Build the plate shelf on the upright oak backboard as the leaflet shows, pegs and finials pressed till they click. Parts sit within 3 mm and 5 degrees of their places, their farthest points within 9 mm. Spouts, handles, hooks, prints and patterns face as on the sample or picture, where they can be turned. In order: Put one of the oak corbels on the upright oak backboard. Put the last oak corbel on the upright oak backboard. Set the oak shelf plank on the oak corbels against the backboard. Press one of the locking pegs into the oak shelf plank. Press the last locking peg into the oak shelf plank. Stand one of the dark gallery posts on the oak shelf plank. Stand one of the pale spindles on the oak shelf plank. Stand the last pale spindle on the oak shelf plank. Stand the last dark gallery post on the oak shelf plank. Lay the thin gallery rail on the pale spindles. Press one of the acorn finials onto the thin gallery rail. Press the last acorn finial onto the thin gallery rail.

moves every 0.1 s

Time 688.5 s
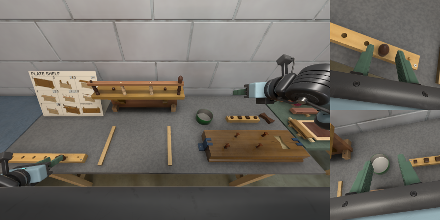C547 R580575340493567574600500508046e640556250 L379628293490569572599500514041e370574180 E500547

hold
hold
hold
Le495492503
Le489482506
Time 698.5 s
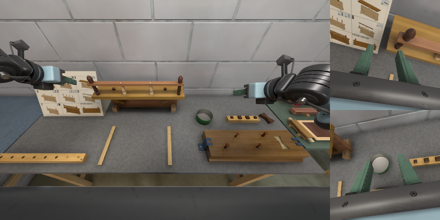C547 R580575340493567574600500508046e640556250 L396570350499571571600499503041e357541245 E500547

L470515477504510501500
L475513481503508500500
L485508489502505500500
L495503496
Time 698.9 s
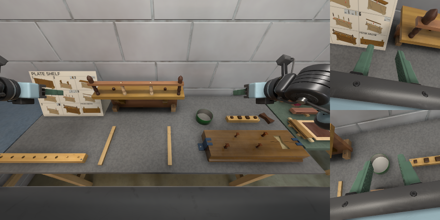C547 R580575340493567574600500508046e640556250 L386575342507567574600500491041e353545230 E500547

L500501500500500500500
hold
hold
hold
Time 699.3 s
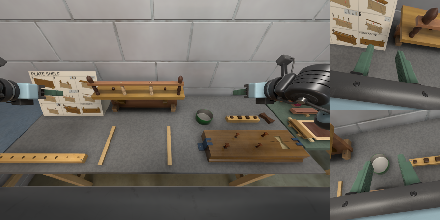C547 R580575340493567574600500508046e640556250 L386575341507567574600500491041e353546229 E500547

hold
hold
hold
hold
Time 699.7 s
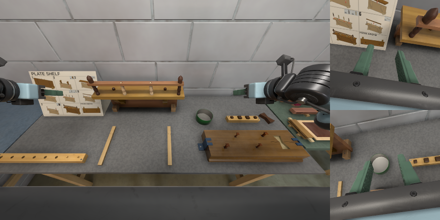C547 R580575340493567574600500508046e640556250 L386575341507567574600500491041e353546229 E500547

hold
hold
hold
hold
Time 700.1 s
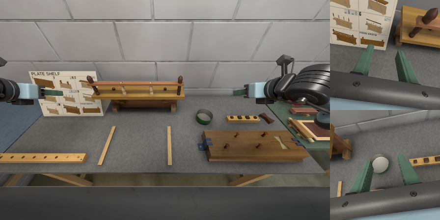C547 R580575340493567574600500508046e640556250 L386575341507567574600500491041e353546229 E500547

done
